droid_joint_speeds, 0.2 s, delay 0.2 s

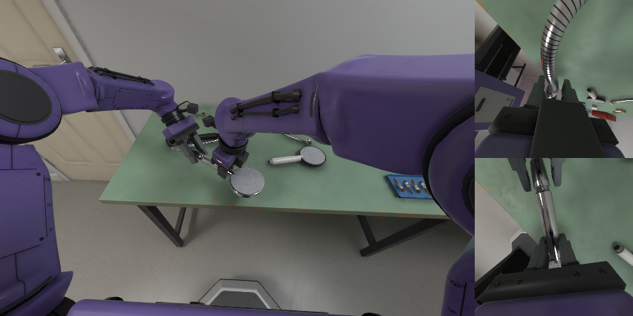R joints 161 -18 32 101 26 -51 163, 445 53 99, 11 18 -98, 86 -51 0, 24. L joints 136 10 10 80 48 -99 89, 501 148 94, -41 -50 -76, 85 -51 -13, 36. Torso joints 629. Camera 129 3 522, 65 3 -76, 5 -100 0

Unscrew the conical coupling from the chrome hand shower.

[-0.02, 0.00, -0.01, -0.01, 0.00, 0.00, -0.01, 1.00, 0.08, 1.32, 0.17, 0.83, 0.00, 1.45, -2.58, 0.62, 0.002]
